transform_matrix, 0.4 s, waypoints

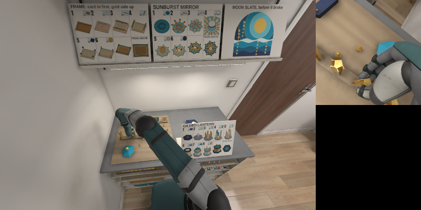R 528 390 924, 46 -11 -88, -89 -11 -45, 10, tips 15 36 123, 24 59 125, 7 63 125. Base. Camera 23 174 1706, 74 1 -68, 1 -100 0
matrix: 0.046 -0.886 0.461 0.528 -0.988 -0.109 -0.110 0.390 0.148 -0.451 -0.880 0.924; gripper: 0.010; thumb: 0.015 0.036 0.123; index: 0.024 0.059 0.125; middle: 0.007 0.063 0.125
base: 0.000 0.000 0.000

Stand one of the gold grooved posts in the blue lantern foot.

matrix: 0.046 -0.885 0.463 0.527 -0.988 -0.108 -0.109 0.391 0.147 -0.452 -0.880 0.929; gripper: 0.000; thumb: 0.015 0.042 0.122; index: 0.023 0.056 0.124; middle: 0.006 0.057 0.123
